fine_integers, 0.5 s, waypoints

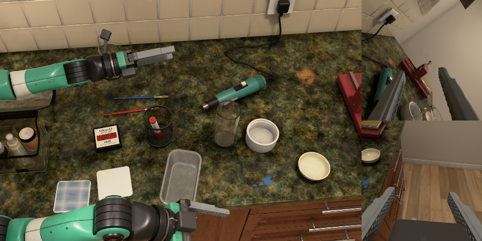R 535 -200 1111, 84 0 -54, 0 -100 0, 80. L 457 296 1124, 98 18 1, 8 -49 87, 50. Base. Camera 422 -465 1896, 5 57 -82, 100 -9 0
53497,-19955,111095,-27546,-4,-15100,8000,45676,29638,112418,15198,10856,17093,5000,0,0,0

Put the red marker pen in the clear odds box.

53490,-19956,111098,-27544,-3,-15109,8000,39628,22949,109715,20044,1069,21061,5000,-5,1,0
